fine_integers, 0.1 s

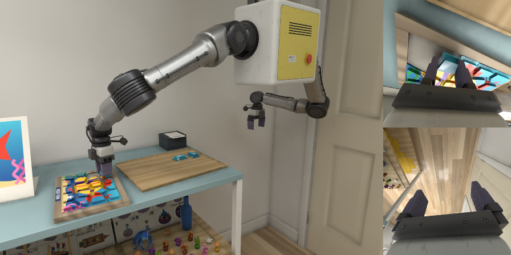R 338 -356 940, 0 0 -100, 0 -100 0, 94. L 359 572 910, 0 0 -100, -100 -3 0, 37. Base. Camera -565 892 1287, 75 -62 -23, -64 -77 -2
33837,-35561,94004,-31415,6,10,9400,35915,57183,90998,-22488,21918,45,3708,0,0,0

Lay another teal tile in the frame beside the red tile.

33819,-35581,94009,-31414,7,10,9400,35915,57181,90798,-22509,21880,63,3307,3,-1,2
